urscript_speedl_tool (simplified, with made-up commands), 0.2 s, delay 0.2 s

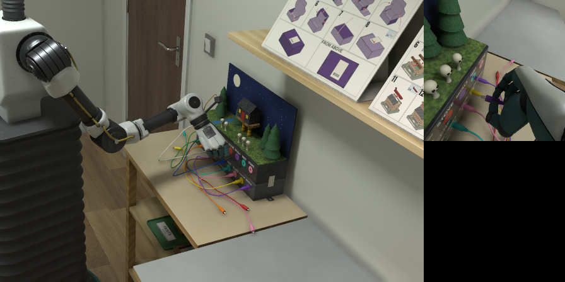R 116 944 1644, 34 92 19, 49 0 -87, 0, tips 18 35 106, 19 56 108, 6 45 63, -10 43 56, -22 42 51. Base. Camera 1067, 4 47 88, 100 -8 0

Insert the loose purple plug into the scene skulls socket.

speedl(in_tool([0.008, 0.000, 0.029, 0.00, 0.00, 0.00]), a=5)
rq_move(255)
set_thumb([0.000, 0.005, -0.005])
set_index([0.000, 0.000, 0.000])
set_middle([0.000, 0.000, 0.000])
set_ring([0.000, 0.000, 0.000])
set_little([0.000, 0.000, 0.000])
set_base([0.000, 0.000, 0.00])
